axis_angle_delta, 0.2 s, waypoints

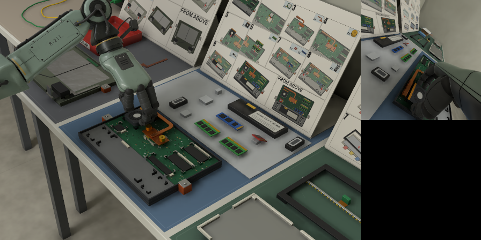R 529 62 35, 1 -3 -100, 37 -93 3, 51, tips 20 20 149, 31 91 150, 8 90 149, -13 52 67. Base. Camera 351 -1024 790, 21 79 -58, 96 -27 -3

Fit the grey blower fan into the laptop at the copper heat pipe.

position: 0.0 0.0 -0.4; rotation: 0.92 0.38 0.11 1.1; gripper: 5.5; thumb: 0.0 -0.2 0.0; index: 0.0 0.2 0.0; middle: 0.0 0.3 0.1; ring: 0.0 -0.1 0.1
base: 0.0 0.0 0.0
